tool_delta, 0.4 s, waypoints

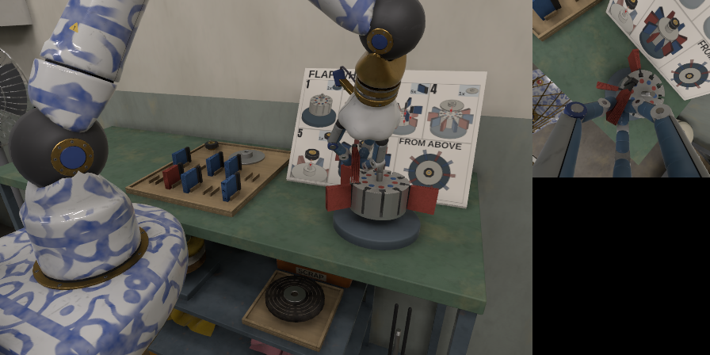R 151 245 579, 2 88 48, 99 5 -12, 6, tips 0 -16 147, 7 6 144, -5 6 145. Base. Camera 411, -2 43 90, 100 5 0

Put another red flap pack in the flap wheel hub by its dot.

R464551491502501496494t500514493i490493494m511489492 B500500500
